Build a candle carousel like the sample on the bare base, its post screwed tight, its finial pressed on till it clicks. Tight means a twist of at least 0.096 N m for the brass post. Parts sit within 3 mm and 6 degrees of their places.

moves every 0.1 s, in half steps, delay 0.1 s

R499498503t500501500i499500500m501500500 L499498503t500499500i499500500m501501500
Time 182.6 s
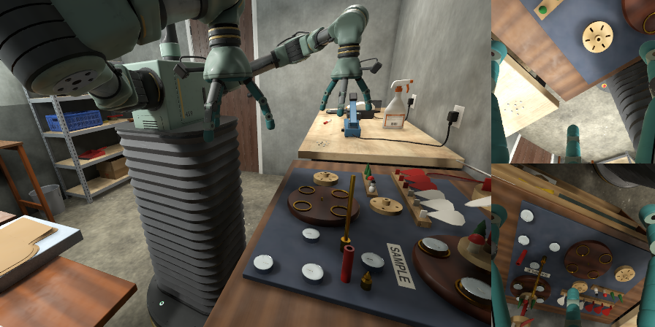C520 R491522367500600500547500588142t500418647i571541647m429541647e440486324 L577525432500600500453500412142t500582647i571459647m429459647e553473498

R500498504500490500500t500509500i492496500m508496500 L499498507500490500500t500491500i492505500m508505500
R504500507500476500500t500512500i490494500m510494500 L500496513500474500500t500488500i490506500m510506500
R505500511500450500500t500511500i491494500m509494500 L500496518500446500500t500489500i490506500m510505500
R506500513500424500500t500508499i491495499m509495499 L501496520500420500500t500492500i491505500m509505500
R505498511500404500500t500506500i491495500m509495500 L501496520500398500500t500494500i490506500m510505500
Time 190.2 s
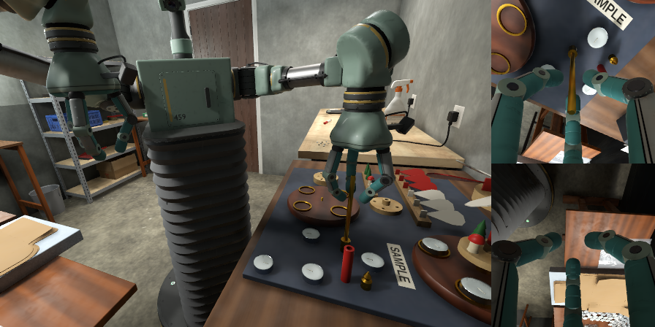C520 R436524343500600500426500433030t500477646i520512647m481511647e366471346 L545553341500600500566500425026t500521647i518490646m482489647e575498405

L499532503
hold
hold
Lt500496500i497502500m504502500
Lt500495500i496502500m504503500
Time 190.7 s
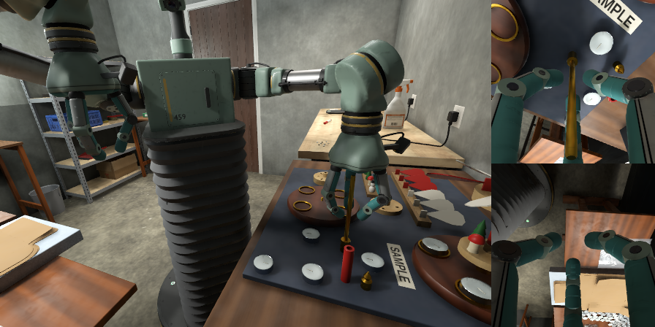C520 R436524343500600500426500433030t500477646i520512647m481511647e366471346 L545560341500600500566500425026t500521647i518490646m482489647e575502405

Lt500495500m505503500
Lt500495500i496502500m505503500
Lt500495500i496502500m505503500
Lt500495500i496502500m505503500
Lt500495500i496502500m505503500
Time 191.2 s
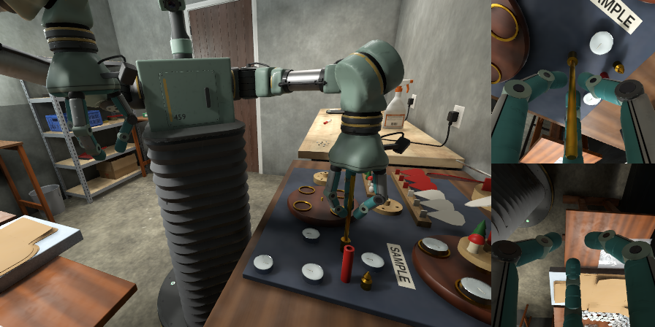C520 R436524343500600500426500433030t500477646i520512647m481511647e366471346 L545560341500600500566500425012t500514647i513492646m488493647e575502405

Lt500495500i496503500m505503500
Lt500495500i496503500
Lt500498498i497502498m504502497
Lt500495496i493504495m509505494
Lt500493495i490506493m511507492
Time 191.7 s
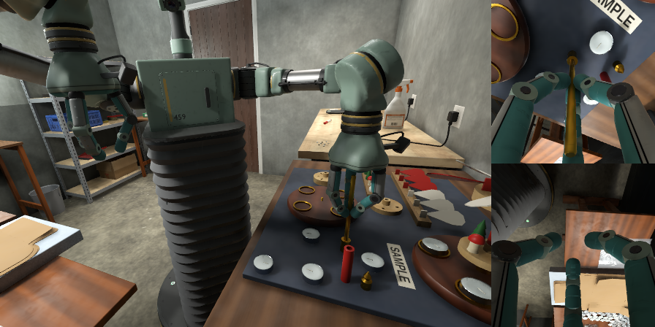C520 R436524343500600500426500433030t500477646i520512647m481511647e366471346 L545560341500600500566500425005t500509648i510494648m491495648e575502405

Lm510506494
Li491505495
hold
hold
R519506506 L499480503
R541516511502500499500 L498464505500498500500
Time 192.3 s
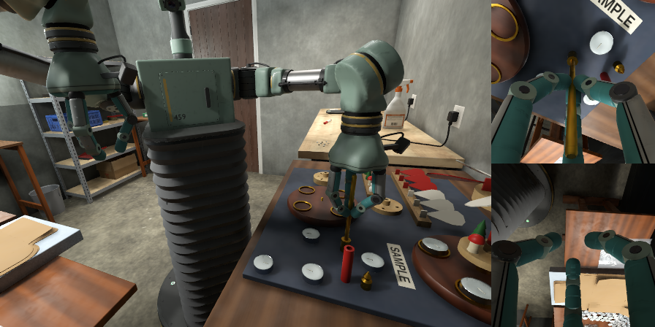C520 R436524343500600500426500433030t500477646i520512647m481511647e366471346 L545560341500600500566500425003t500509646i510495646m492496647e575502405

R578532518503500496500 L500448518500490500500
R607544523507500492500 L502446537500476500500
R629552528511500486500 L503454556500448500500
R639556530517500480500 L504466567500422500500
R642558531522498476500 L502480572500402500500
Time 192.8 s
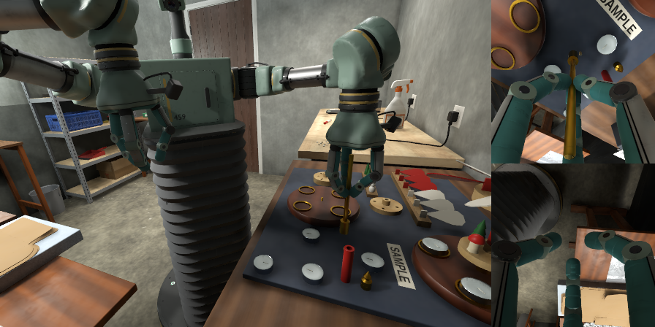C520 R455532346504600505426506433030t500477646i520512647m481511647e380475340 L546551346500600500579500438003t500509646i510495646m492496647e577498408

R642560531524498472500 L501486571500394500500
R641560529525498470500 L500488569500390500500
R639562530525500470500 L499490567500388500500
R639562530525500470500e559568493 L499492567503388501500e518534538
R639562530525500470500 L501494566503388501500
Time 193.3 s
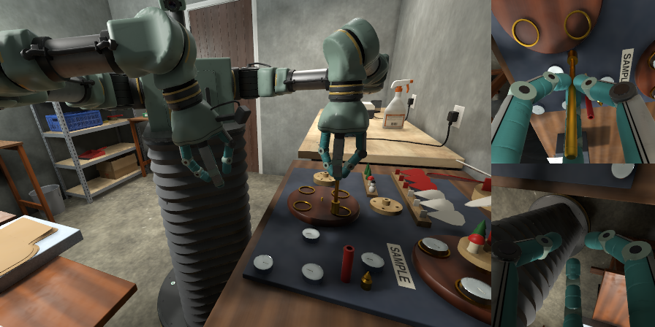C520 R485545353522595522430531436030t500477646i520512647m481511647e400492334 L546549360500600499600500509003t500509646i510495646m492496647e584501418

R641560529524500471500e595612512 L501494566501390502500
R641564529524500472500e601628520 L500494569500390500500
R641566529524500472500e602626530 L499496572500396500500
R638564526521500474500e603596539 L500496573502404499500
R633560526516500479500 L500500569502428499500
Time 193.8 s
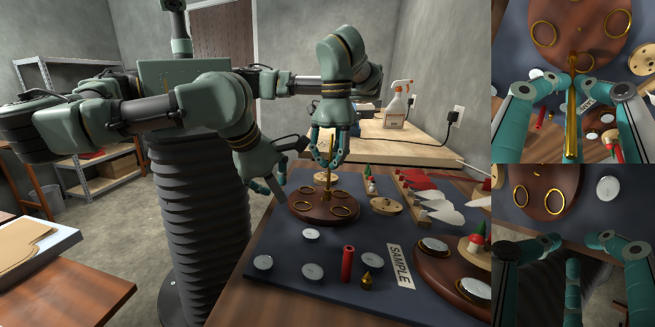C520 R515558359540583538439555444030t500477646i520512647m481511647e420512337 L547548374500600499565500576003t500509646i510495646m492496647e587508427

R622558527510500484500 L499506558500454500500
R597548521506500490500 L499506538
R568538516 L498502519500492500500
R537522507
hold
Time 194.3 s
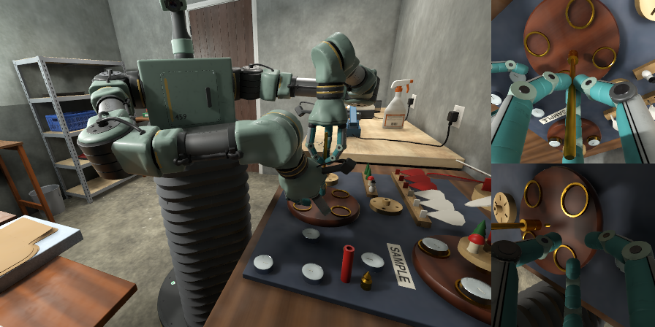C520 R538569364546577544444564448030t500477646i520512647m481511647e439524346 L548550384500600500542500591003t500509646i510495646m492496647e590512435

hold
hold
hold
hold
hold
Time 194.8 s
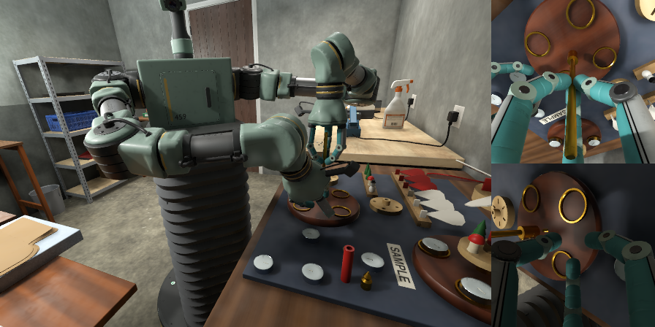C520 R539570363547577544444564448030t500477646i520512647m481511647e441525347 L547550383500600500542500591003t500509646i510495646m492496647e590512435

hold
R495496503 L496496500
hold
hold
hold
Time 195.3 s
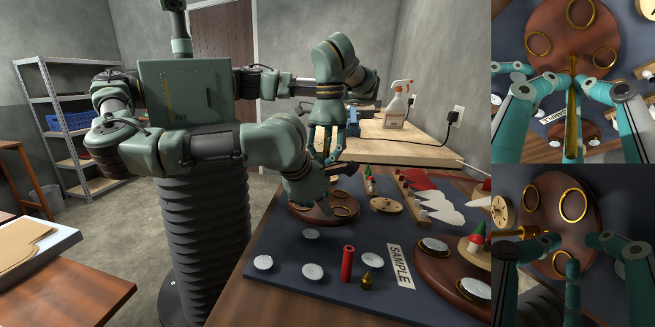C520 R539570364547577544444564448030t500477646i520512647m481511647e441525347 L547550383500600500542500591003t500509646i510495646m492496647e590512435

R503508505 L496506502
R507520510 L496516500
R509528513 L496522500
R508530512 L496520500
R504524507 L496512502
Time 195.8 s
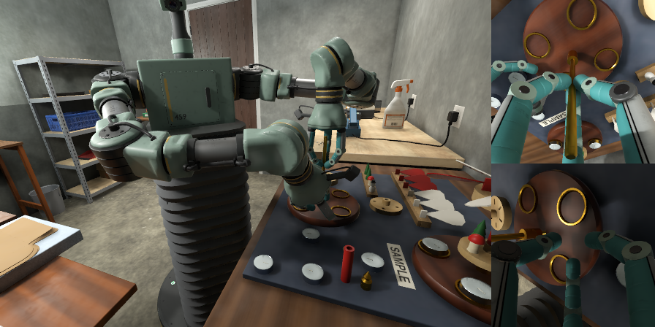C520 R540573365547577544444564448030t500477646i520512647m481511647e442526348 L547552383500600500542500591003t500509646i510495646m492496647e590513435

R500520504
R497512504
hold
hold
Ri500503501m499503501
Rm498504501
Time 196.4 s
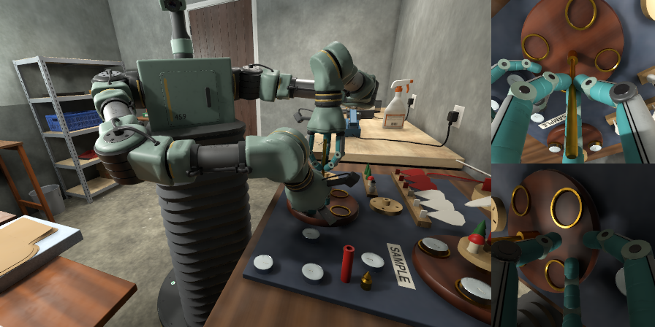C520 R541576365547577544444564447028t500477646i520509646m481509646e443528349 L547554383500600500542500591003t500509646i510495646m492496647e589514435

Ri500504501m498505501
Ri500505501 L498496501500514500500t500492496i489505494
Rm498506501 L498496501500538500500
Ri501506502m498506502 L498496501500574500500m510506494
Rm498507502 L497496499500610500500
Ri501506502 L497496499500636500500
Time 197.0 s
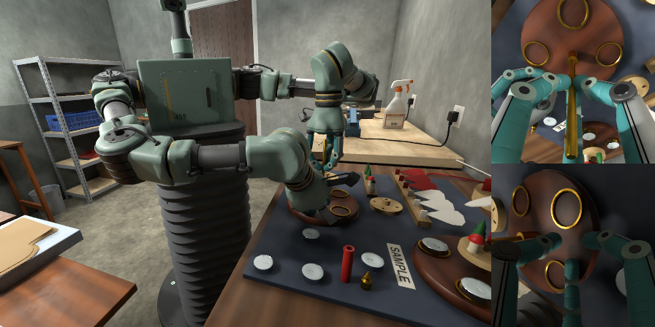C520 R541576365547577544444564447028t500477646i519510646m480509646e443528349 L547554383500600500563500578003t500509646i509494646m492497647e590513435

Rm498507502 L498496501500648500500
Ri501506502 L498496501500652500500i492508494m512503494
Ri502506502m497507502 L498496501500654500500
Rm497508502 L496496502500656500500
Ri502507502 L496496502500656500500i493510494m513502494
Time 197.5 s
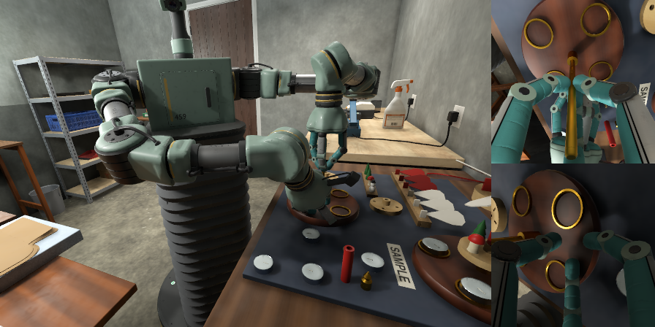C520 R541576365547577544444564447029t500477646i519510646m480510646e443528349 L547554383500600500599500484003t500509646i508493646m491498647e591507436

L496496502500656500500
L498496501500656500500
Rm497508502 L498496501500656500500m513501494
Ri503507503m497509503 L498496501500654500500
L498496501500654500500
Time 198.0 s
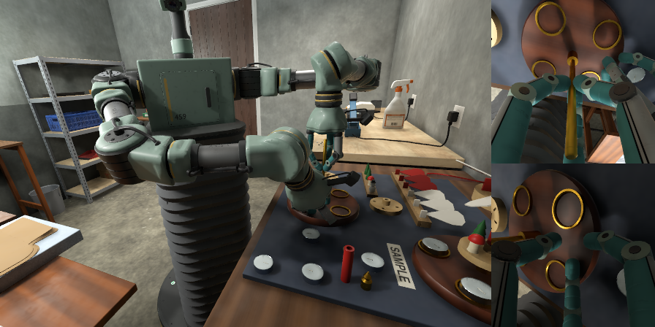C520 R541576366547576544444564447029t500477646i519511646m480510646e443528349 L547554383500600500529500404003t500509646i508493646m491497647e591501437

Ri503508503 L498496501500654500500
Ri504507502 L498496501500656500500i493511494m513501494
Rm497509502 L498496501498656501500
Ri504507502 L498498501498656501500
Rm496509502 L498496501500656500500
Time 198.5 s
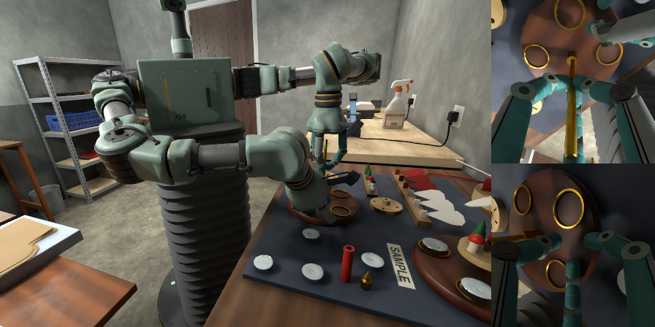C520 R541576366547576544444564447029t500477646i519511647m481511647e443528349 L547554383500600500428500431003t500509646i509494646m492497647e591496437

Ri504507502 L500496500500656500500
Rm496509502 L497498499500656500500
L497498499500656500500
Ri505507502 L497496499500656500500
Rm495509502 L497496499500642500500
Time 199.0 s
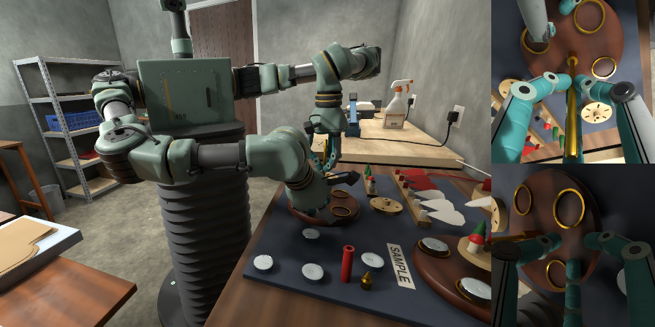C520 R541575365547577544444564447029t500477646i520512647m481511647e443528349 L547554383500600500406500534003t500509646i509495646m492496647e591492438

Rm495509502 L497496499500620500500
L497496499500584500500e496482497
L497496499500548500500
Lt500496498i496505497m507501497
Rm494509502 Lt500499500i499500500m500501500
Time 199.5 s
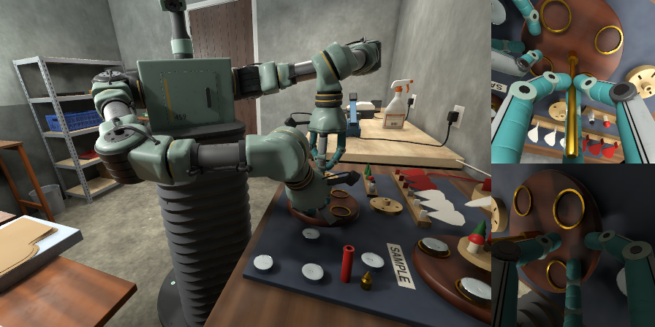C520 R541575365547577544444564447030t500477646i520512646m481512646e443528349 L547554383500600500449500586003t500509646i510495646m492496647e590489438

Lt500501500i501499500m499499500
L498498501t500503500i502499500m498498500
Ri505506503m494509503 Lt500504499i503498499m497497499
Rm494508503 Lt500505500i505497500m494496500
Lt500504500i503498500m495497500
hold
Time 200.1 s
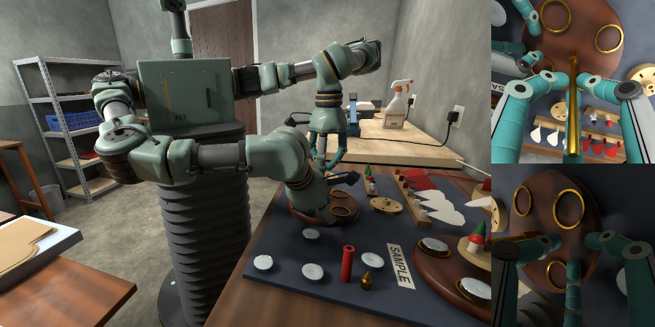C520 R541575365547577544444564447030t500477646i520512646m480512646e443528349 L547554383500600500450500587012t500514646i513493646m489494646e590488438

Rm494508503
Lt500501500
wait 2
L496498502500470500500
Ri506506503m493508504 L496498502500438500500
L496498502500396500500
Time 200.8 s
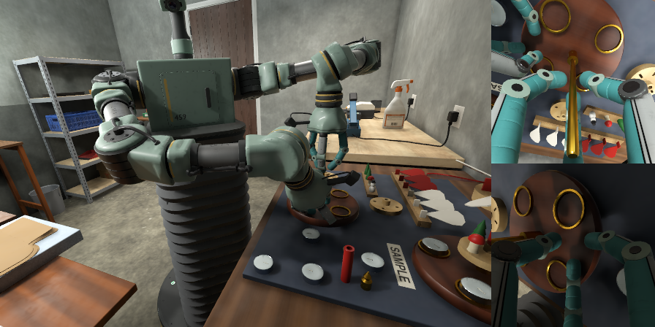C520 R541575365547577544444564447030t500477646i520512647m480512646e443528349 L547554383500600500447500585018t500517646i515492646m485492647e590488438

L496498500500370500500
Rm493508503 L497496499500354500500
L498498501500348500500
Ri506506502m492508503 L498498501499346498500
L498498501499344498500
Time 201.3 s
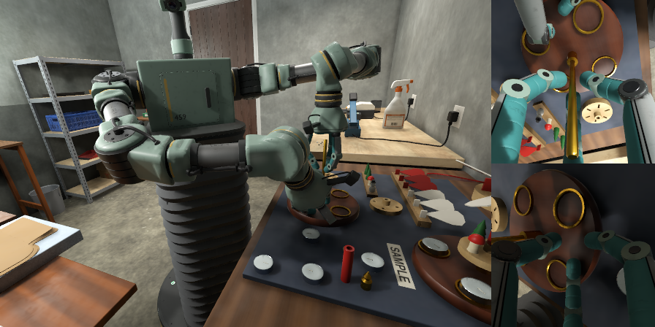C520 R541575365547577544444564447030t500477646i520512647m481512647e443528349 L547554383499600500401499514018t500517646i515492646m485492647e591492438

L496498502500344500500
R496508502m492508503 L496498502500344500500
L498498501500344500500
L498496501500344500500
L498496501500344500500
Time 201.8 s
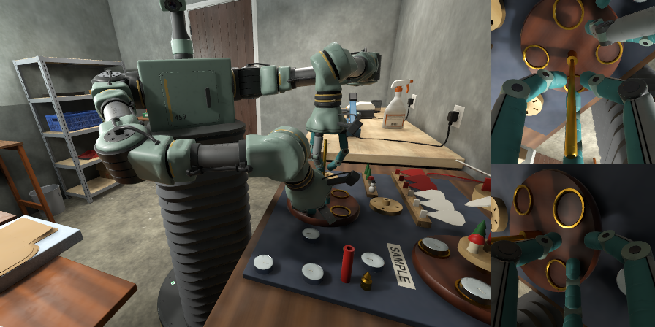C520 R541575365547577544444564447030t500477646i520511647m481511647e443528349 L547554383500600500443500418018t500517646i515492646m485492647e591497437

L498498501500344500500
Rm492508503 L498498501500344500500
L498498501500344500500
Rm491508503 L496498502500346500500
L497498499500346500500e496520491
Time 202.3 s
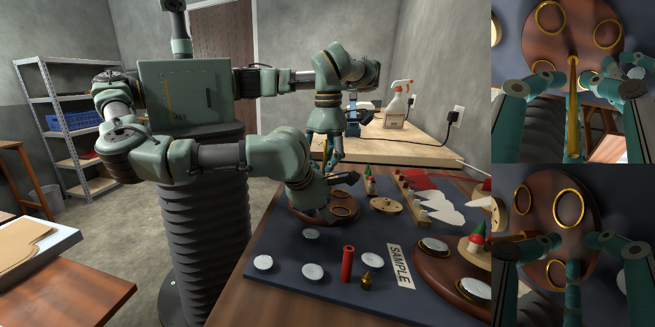C520 R541575365547577544444564447030t500477646i520511647m480511647e443528349 L547554383500600500549500413018t500517646i515492646m485492647e591502437

L497498499502346499500
L498498501502344499500
L496498502500344500500
Ri507507502m492509502 L496498502500344500500
L498498501500344500500
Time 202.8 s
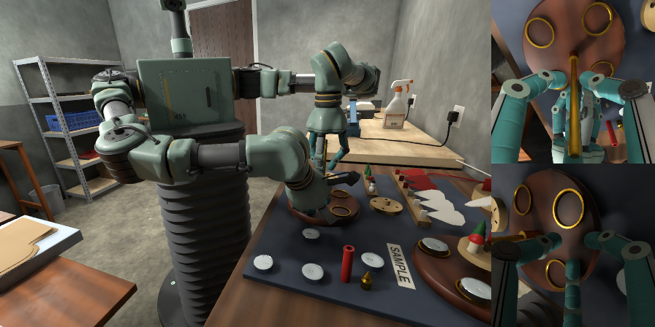C520 R541575365547577544444564447030t500477646i520511647m480511647e443528349 L547554383500600500600500504018t500517646i515492646m485492647e591507436

L498498501500348500500t500497500i498501501m502501500
Rm492509503 L498498501500364500500t500497499i497502499m504502498
L498498501500388500500t500497500i498501500m503502500
Rm493509503 L498496501500428500500t500496500i496502500m504502500
L497496499500462500500
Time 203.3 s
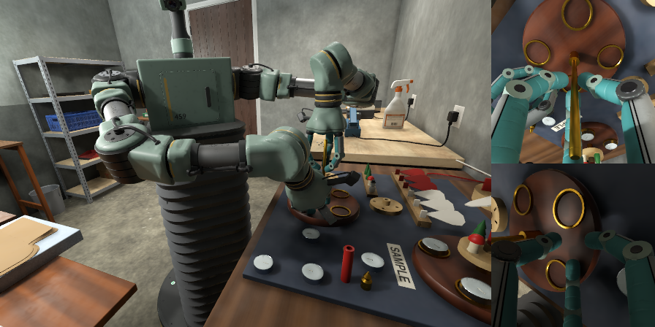C520 R541576365547577544444564447031t500477646i520512646m479512646e443528349 L547554383500600500549500587012t500514646i512493646m488493646e590514435

Lt500496500i496502500m504502500
Lt500496500i496503500m505503500
L498498501t500501500i496503500m500500499
Ri506506503m493509504 Lt500501500i496503500m500500499
Lt500496498i497501498m505503497
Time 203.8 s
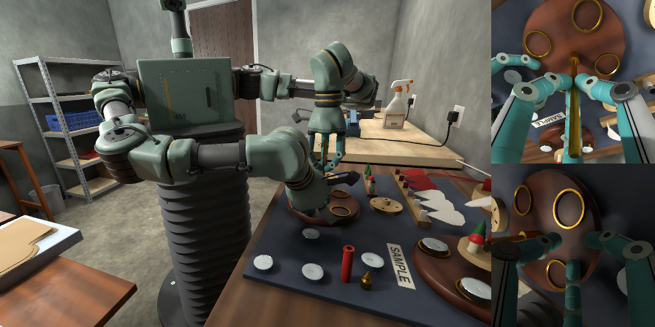C520 R541575365547577544444564447031t500477646i521512646m479512646e443528349 L547554383500600500533500594006t500512647i508496647m490494647e589515435

Lt500492497i493504495m510506496
Rm493509503 Lm511506495
Ri505506502 L498498501500504500500t500493497i493504495
L498498501500526500500
L498498501500554500500
Rm494509503 L498498501500590500500i493504496
Ri504506502 L496498502500618500500
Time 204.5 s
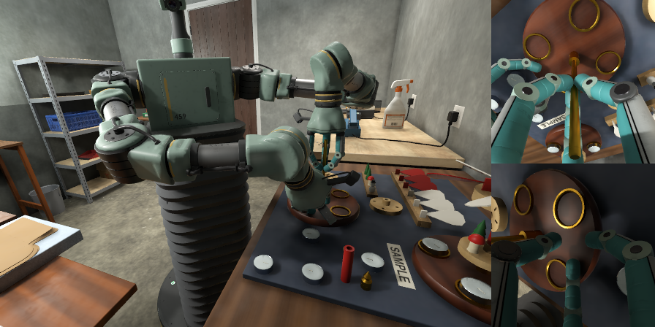C520 R541575365547577544444564447031t500477646i521512647m480512647e443528349 L547554383500600500544500590003t500510647i507496646m491495647e590514435

L498498501500634500500
L498498501500642500500
L497498499500644500500
L497498499500646500500
L497498499498646501500t500492496i492506496m512505494
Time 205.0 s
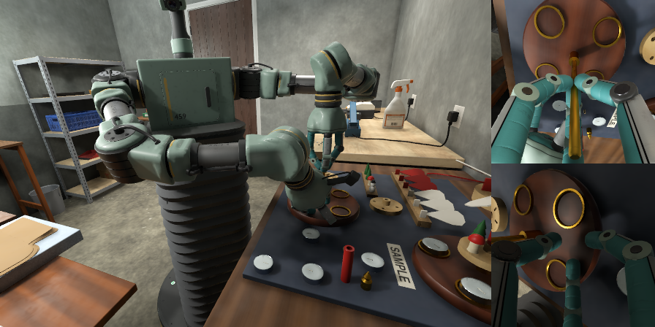C520 R541575365547577544444564447031t500477646i521512647m480512647e443528349 L547554383500600500598500520003t500510647i507495646m491495647e590508436

Ri503506502 L497498499498644501500t500491496i491507495m513505493
Rm494508503 L497498499498644501500t500490495i491507494
L496498500500644500500
L496498500499646498500
L496498500500646500500
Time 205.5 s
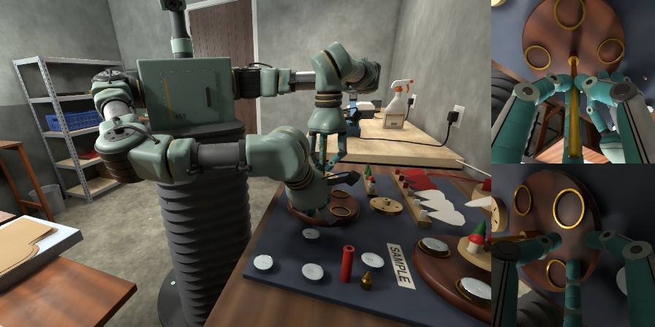C520 R541575365547577544444564447031t500477646i521512647m480512647e443528349 L547554383500600500567500426003t500510647i508496646m492495647e591503437

L496498500500646500500
L498498501500644500500
Ri502505502 L498498501500644500500
Rm495508502 L496498502500646500500
L496498502500646500500
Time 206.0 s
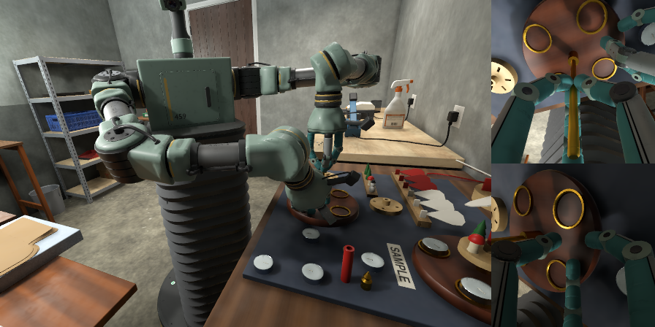C520 R541575365547577544444564447031t500477646i521512647m480512647e443528349 L547554383500600500471500404003t500510646i508495646m492494647e591498437

L496498502500646500500
L498498501500644500500i491507494m513507492
L498498501500644500500
L498498501500646500500
Rm496508502 L498498501500646500500
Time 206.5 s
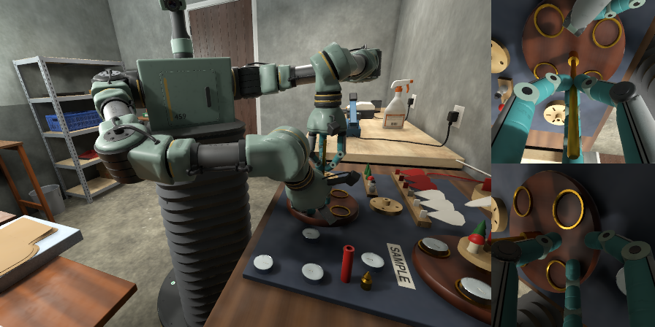C520 R541575365547577544444564447031t500477646i520512647m479512647e443528349 L547554383500600500403500476003t500510646i508495646m492494647e591494437

L498498501500646500500
Rm497508502 L498498501500642500500
L498498501500624500500
L498498501500600500500
L498498501500562500500
